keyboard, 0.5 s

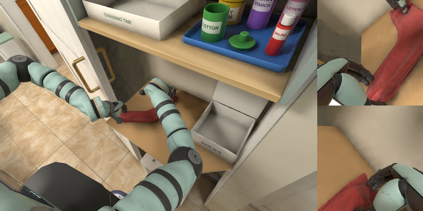R -4 623 530, 3 100 5, 50 -6 86, 42, tips 13 12 104, 18 67 105, 3 67 105. L -221 622 444, 0 100 0, -25 0 -97, 42, tips 12 -12 105, 17 -67 105, 3 -67 105. Base. Camera 1511, -7 78 62, 100 9 0

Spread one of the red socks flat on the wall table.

R> d2 w3 i1 l1 index 0 2 0 middle 0 2 0 L> r2 x1
